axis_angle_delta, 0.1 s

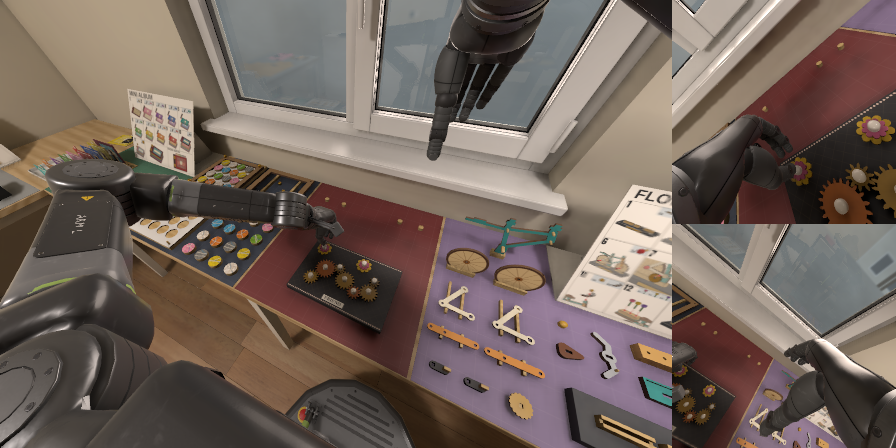R 438 29 431, 0 0 -100, 100 0 0, 96, tips 15 -12 123, 21 106 124, 4 106 125, -13 107 122, -28 104 102. L 472 243 55, -1 0 -100, -100 7 1, 15, tips 15 -32 125, 23 -62 125, 6 -62 125, -10 -40 66, -21 -39 60. Camera 108 35 574, 61 29 -74, 40 -92 -3

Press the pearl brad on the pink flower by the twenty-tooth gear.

right position: -0.1 -0.1 0.0
left position: -1.2 0.1 0.1; rotation: 0.08 -1.00 -0.01 0.3; gripper: 1.5; thumb: 0.0 0.0 0.0; index: 0.0 0.0 0.0; middle: 0.0 0.0 0.0; ring: 0.0 0.0 0.0; little: 0.0 0.0 0.0
